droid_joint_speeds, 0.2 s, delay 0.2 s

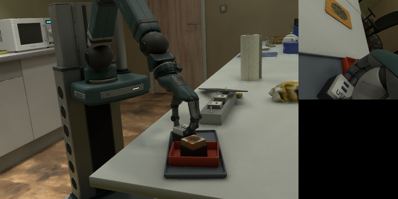R joints 8 30 104 9 -10, 653 -72 52, 0 -11 -99, 100 1 0, 37, tips 16 20 124, 21 72 125, 4 72 125. Torso joints 470. Base. Camera 1216 -565 318, -80 55 -24, 58 81 -8

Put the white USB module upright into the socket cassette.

[0.00, -0.11, -0.03, 0.13, 0.00, 0.78, 0.000, 0.000, 0.000, 0.000, 0.000, 0.000, 0.000, 0.000, 0.000, 0.000, 0.000, 0.000, 0.00]
